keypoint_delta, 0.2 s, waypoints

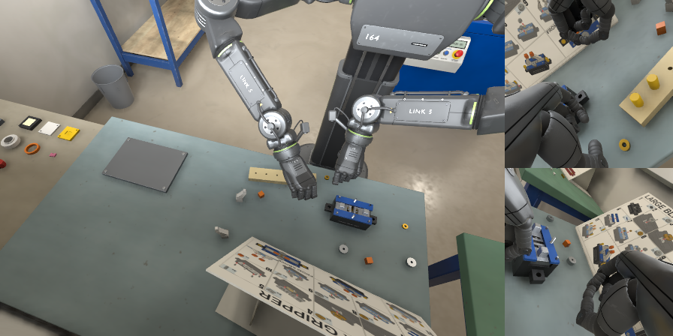R 127 597 305, 14 97 -18, 45 -22 -86, 0, tips 15 34 90, 17 43 91, 6 36 58, -9 35 51, -18 34 47. L 227 625 382, -3 99 10, 32 -8 95, 14, tips 14 -21 91, 14 -58 92, 5 -37 62, -8 -34 56, -18 -33 50. Base. Camera 677, -1 84 54, 100 1 0

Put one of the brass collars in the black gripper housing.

R501500500t500501499i500499499m500500500r500500500l500499500 L494520524508504484504499476t501500500i500500500m500500500r500500500l500500499 B500500500
